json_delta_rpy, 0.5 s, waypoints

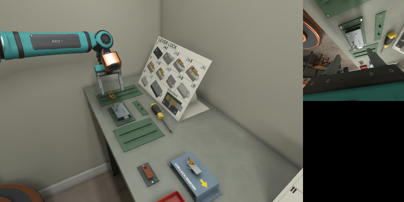R 702 -293 121, -30 -42 -86, 83 -56 -1, 80. Camera 190 -865 574, 68 47 -57, 56 -83 -2

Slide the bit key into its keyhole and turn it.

{"arm": {"position": {"x": 7.2, "y": 10.1, "z": 56.0}, "rotation": {"roll": 26.3, "pitch": -17.1, "yaw": -4.0}}}
